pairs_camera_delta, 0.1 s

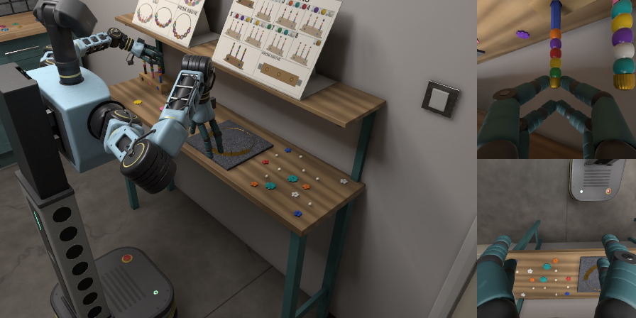R -107 -50 1157, -1 81 58, -66 -44 60, 112, tips 19 -66 131, 19 66 131, -19 66 131, -19 -66 131. L -374 -475 1918, 87 33 37, -13 -57 81, 8, tips 19 10 130, 19 -14 131, -19 -6 129, -19 6 129. Base. Camera 1706, 1 -81 -58

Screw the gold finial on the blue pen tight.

R: position x=-1 y=+0 z=+0 middle middle_x=+0 middle_y=+0 middle_z=+0 ring ring_x=+0 ring_y=+0 ring_z=+0 | L: position x=+0 y=-1 z=-2 rotation rx=+0.1 ry=+1.7 rz=+0.6 grip=-8 thumb thumb_x=+0 thumb_y=+1 thumb_z=+0 index index_x=+0 index_y=+0 index_z=+0 middle middle_x=+0 middle_y=-1 middle_z=+0 ring ring_x=+0 ring_y=+1 ring_z=+0 | base forward=+0 left=+0 turn_left=+0.0
